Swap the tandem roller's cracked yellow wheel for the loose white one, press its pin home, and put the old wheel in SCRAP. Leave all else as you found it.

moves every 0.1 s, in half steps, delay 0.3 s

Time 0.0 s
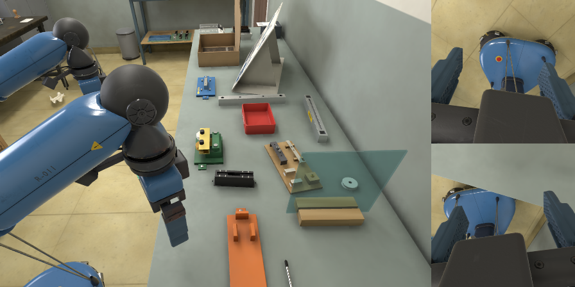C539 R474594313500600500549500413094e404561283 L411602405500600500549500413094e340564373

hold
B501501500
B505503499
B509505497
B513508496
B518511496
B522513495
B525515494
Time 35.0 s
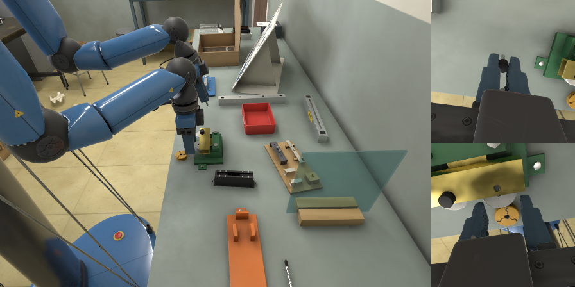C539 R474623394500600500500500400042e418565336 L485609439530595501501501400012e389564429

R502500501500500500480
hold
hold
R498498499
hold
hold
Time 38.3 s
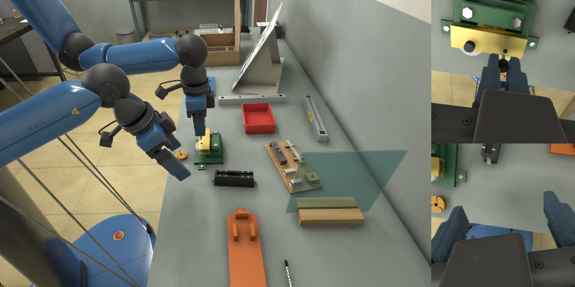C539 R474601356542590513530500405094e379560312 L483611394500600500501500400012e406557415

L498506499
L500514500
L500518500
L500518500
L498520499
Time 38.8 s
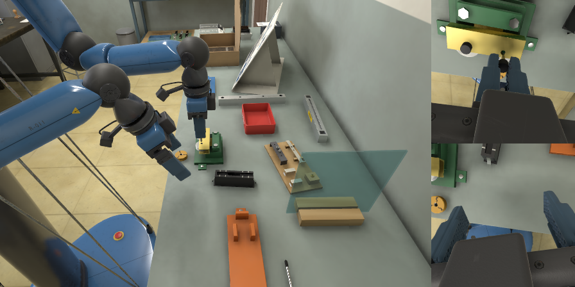C539 R474601356542590513530500405094e379560312 L483612394500600499501499400012e406557416

L498522499
L498528499
L498528499
L498524499
L498514499
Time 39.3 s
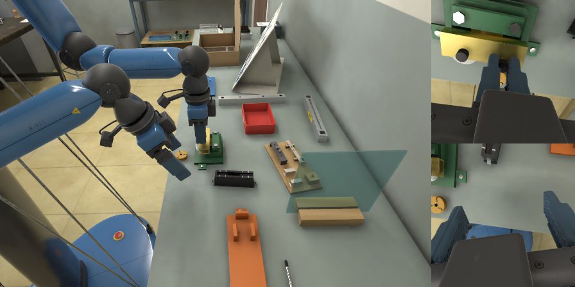C539 R474601356542590513530500405094e379560312 L483617394501600500501500400012e406557415

L498504499
L498498499
L498496499
hold
hold
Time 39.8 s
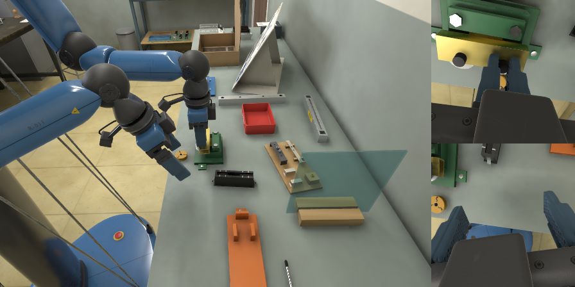C539 R474601356542590513530500405094e379560312 L483619394501600500501500400012e406557415

L498496499500500500528
hold
hold
hold
hold
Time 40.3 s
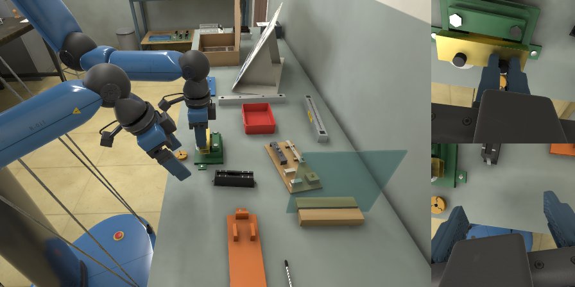C539 R474601356542590513530500405094e379560312 L483619394501600500501500400012e406557415

hold
hold
hold
L500498500500500500510
L496488500501500498500
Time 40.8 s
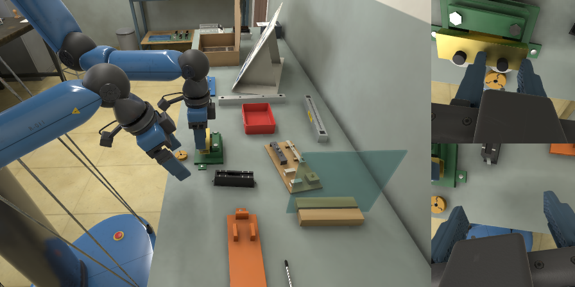C539 R474601356542590513530500405094e379560312 L483619394500600500501500400040e406557415

L489478500501500494500
L483484499500500485500
L480494500500500474500
L476500500501500468500
L470498500502500466500
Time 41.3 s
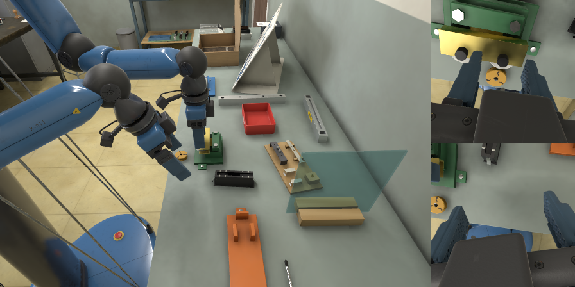C539 R474601356542590513530500405094e379560312 L481616394504600500501500400050e400559416

L470498500502500466500
L471498501500500465500
L474500500500500465500
L476504500501500468500
L476518500500502474500
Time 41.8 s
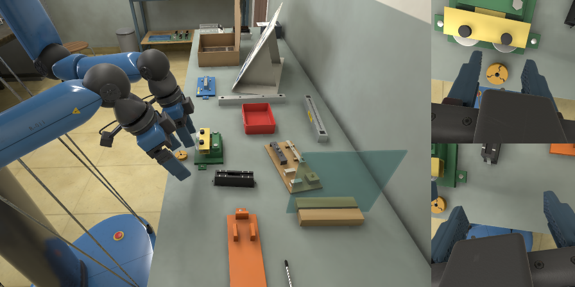C539 R474601356542590513530500405094e379560312 L475615394531595501501500400050e381565421

L478532499499502482500
L487540499500500491500
L496538500
L500522500
L500508500
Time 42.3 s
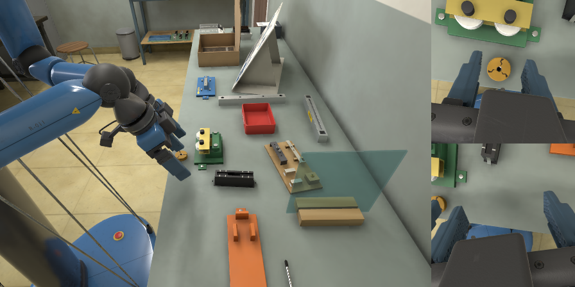C539 R474601356542590513530500405094e379560312 L468619394555583500500500400050e363566428

hold
hold
L502512501
L504524502
L502526501
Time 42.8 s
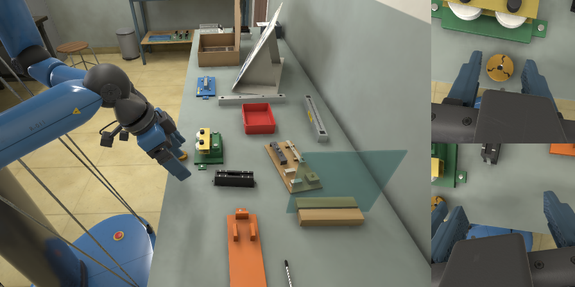C539 R474601356542590513530500405094e379560312 L467624393556583501501500400050e363566428

L500522500
L500514500
L500504500499500497500
hold
L498500499500500500460
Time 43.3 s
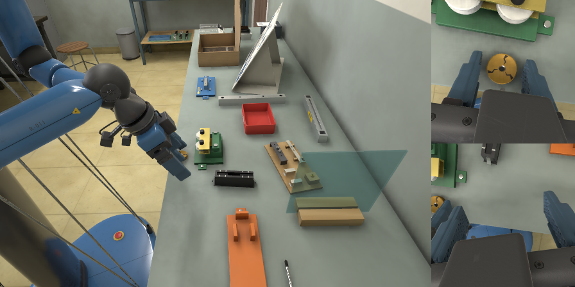C539 R474601356542590513530500405094e379560312 L468630394556583501501500400050e364566428

L500498500500500500460
L500500500500500500460
L500500500500500500460
L500500500500500500490
L500500500500500500490
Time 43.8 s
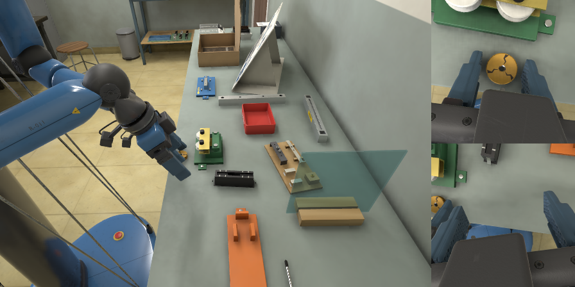C539 R474601356542590513530500405094e379560312 L468630394557582500501500400044e364566428

L500500500500500500490
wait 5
L504480502
L507456505
L512430507
L520416513
L542428529
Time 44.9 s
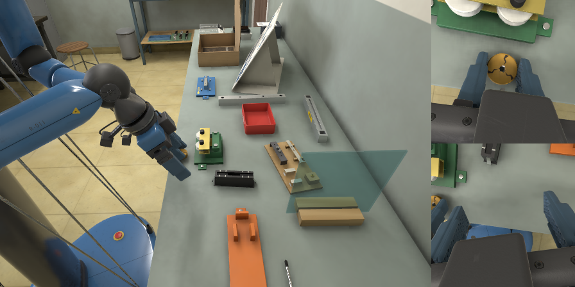C539 R474601356542590513530500405094e379560312 L468627394557582500501500400037e363566428

L565454546
L581480555
L586498559
L587504562
L585506561
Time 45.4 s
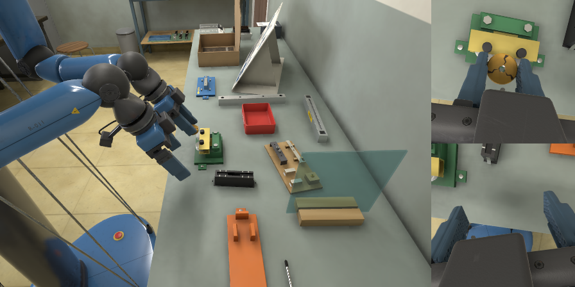C539 R474601356542590513530500405094e379560312 L480610402557582500501500400037e368566426

L586506559
L586506559
L585504561
L584506558
L583506556
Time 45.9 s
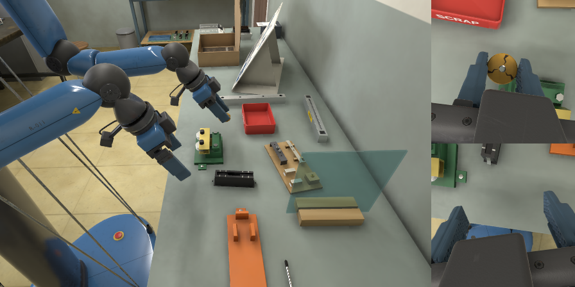C539 R474601356542590513530500405094e379560312 L506612421557582500501500400037e393562425

L577504553
L558502543
L538502527
L519502512
hold
